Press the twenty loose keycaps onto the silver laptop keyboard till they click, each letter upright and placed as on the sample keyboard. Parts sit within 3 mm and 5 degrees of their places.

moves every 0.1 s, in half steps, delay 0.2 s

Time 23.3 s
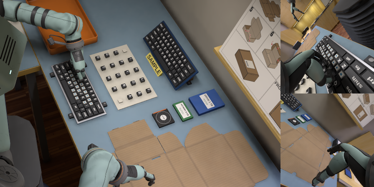C553 R514797393500600500596500526081t513490603i518589604m503590605e471758315 L465844523500600500457500590009t514476590i515447592m505464557e387800561

L502484498
L513472494t500502500
L546470482t501498500i500499500m500500502
L576476471m500500503
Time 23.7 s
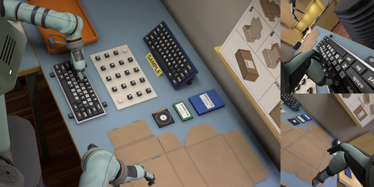C553 R514797393500600500596500526081t513490603i518589604m503590605e471758315 L466843523500600500457500590014t514480591i514445592m505464557e387799561

L591486468m500500504
L591496466t500498500
L590502465m500500502
L583506468e588532463
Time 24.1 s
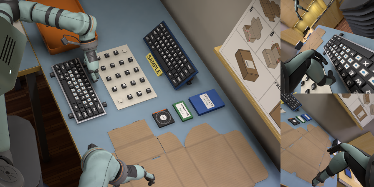C553 R515797393500600500596500526081t513490603i518589604m503590605e471758315 L481838517500600500457500590013t514479591i514444592m505464560e404801561

L559516478
L533524488500500498500
L513522494
L500514498
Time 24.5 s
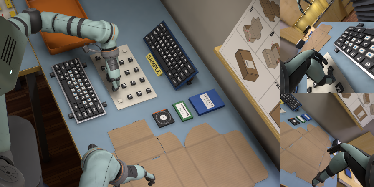C553 R515797393500600500596500526081t513490603i518589604m503590605e471758315 L498841511500600500457500590012t514477591i514444592m505464562e422807554

L496506501
L498500502
hold
hold
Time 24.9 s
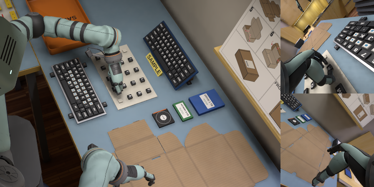C553 R514797393500600500596500526081t513490603i518589604m503590605e471758315 L500845510500600500457500590011t514477591i514444592m505464562e423809553

hold
Li500501500
Lt501496500i501506500
hold
Lt500496500i500506500
Li501506500
